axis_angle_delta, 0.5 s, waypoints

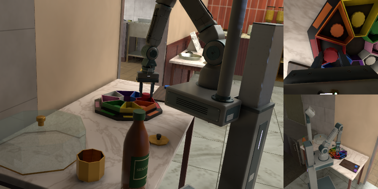R 367 131 78, -1 0 -100, 57 82 0, 46. Base. Camera -608 1177 541, 66 -69 -31, -70 -71 8

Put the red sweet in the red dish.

position: 0.0 0.0 -1.3; rotation: 0.39 0.08 -0.92 0.1; gripper: 4.4
base: 0.0 0.0 0.0
